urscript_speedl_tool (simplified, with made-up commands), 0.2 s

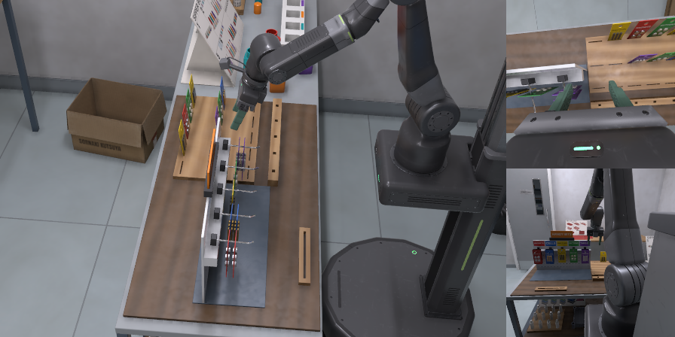R 3 1126 1425, -33 95 1, 5 1 100, 68. Base. Camera 1375, 3 68 73, 100 -4 0

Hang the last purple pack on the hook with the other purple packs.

speedl(in_tool([0.024, 0.214, 0.091, -0.01, -0.05, 0.00]), a=5)
rq_move(96)
set_base([0.000, 0.000, 0.00])
